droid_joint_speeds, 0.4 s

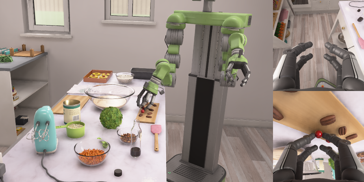R joints -22 13 28 84 111 129 82, 608 -87 947, 44 -22 -87, 45 90 0, 15, tips 18 -15 147, 18 16 147, -18 10 145, -18 -10 145. L joints 26 -26 84 95 127 138 -143, 475 386 1155, 64 30 -71, 43 -90 0, 31, tips 18 24 147, 18 -23 147, -18 -24 147, -18 23 147. Torso joints 702. Base. Camera 1854 785 1519, -77 -56 -30, -60 80 3

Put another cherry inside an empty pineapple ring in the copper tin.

[-0.02, -0.03, 0.12, 0.02, -0.14, 0.18, -0.14, 1.00, 0.000, 0.000, 0.000, 0.000, 0.000, 0.000, 0.000, 0.000, 0.000, 0.000, 0.000, 0.000, 0.00, 0.00, 0.00, 0.00, 0.00, 0.00, 0.00, 0.76, 0.000, 0.000, 0.000, 0.000, 0.000, 0.000, 0.000, 0.000, 0.000, 0.000, 0.000, 0.000, 0.000, 0.000, 0.000, 0.000]
